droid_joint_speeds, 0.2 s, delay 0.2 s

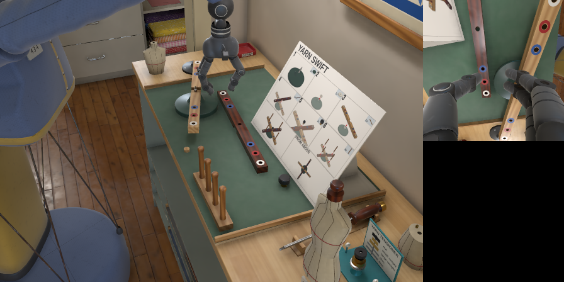R joints 115 9 -112 105 -67 20 -5, 668 111 114, -1 0 -100, -98 -19 1, 46, tips 0 -35 177, 15 33 178, -15 33 179. Torso joints 585. Camera 759 -1192 862, -8 80 -60, 100 8 -2

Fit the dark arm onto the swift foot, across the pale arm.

[-0.06, 0.07, -0.13, -0.11, 0.06, -0.04, -0.43, 0.70, 0.000, 0.000, 0.000, 0.000, 0.000, 0.000, 0.000, 0.000, 0.000, -0.001]
